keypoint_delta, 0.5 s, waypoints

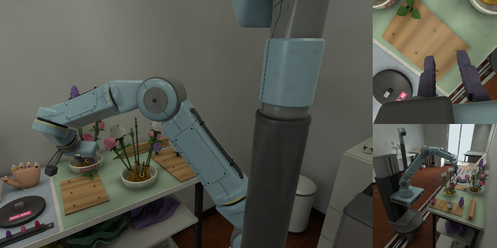R -350 380 675, 7 87 48, 99 -1 -13, 28. Base. Camera 534, 0 35 94, 100 0 0

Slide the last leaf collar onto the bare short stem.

R414590569541482531535482507 B500500500
